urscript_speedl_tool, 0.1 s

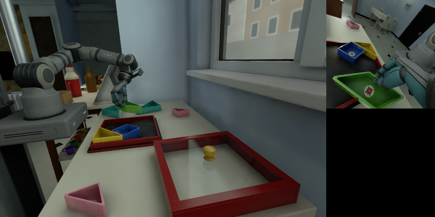R -196 193 713, 18 97 -16, -72 2 -70, 0, tips 13 32 104, 19 43 104, 4 44 105. Base. Camera 1089, -2 29 96, 100 5 0

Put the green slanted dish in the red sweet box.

speedl(in_tool([0.054, 0.165, 0.015, -0.12, 0.20, 1.02]), a=5)
rq_move(255)
set_thumb([0.000, 0.000, 0.000])
set_index([0.000, 0.000, 0.000])
set_middle([0.000, 0.000, 0.000])
set_base([0.000, 0.000, 0.00])
